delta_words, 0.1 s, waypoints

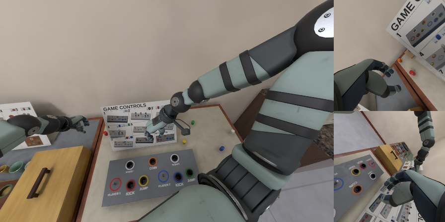R -47 435 229, -1 100 0, -98 -1 -21, 22, tips 13 22 104, 20 57 105, 5 57 105, -8 34 56. L -440 516 322, 0 100 0, 18 0 -98, 33, tips 13 -16 104, 20 -62 105, 5 -62 105, -8 -34 55. Base. Head -30 49. Camera 1519, 0 76 65, 100 0 0

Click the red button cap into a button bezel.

R right 21 up 15 away 23 cw 4 tipright 1 open 1t500500500i500501500m500500500r500500500 L right 3 down 29 away 20 cw 2 open 1t500501500i501499500m500500500r500499500 B501500500
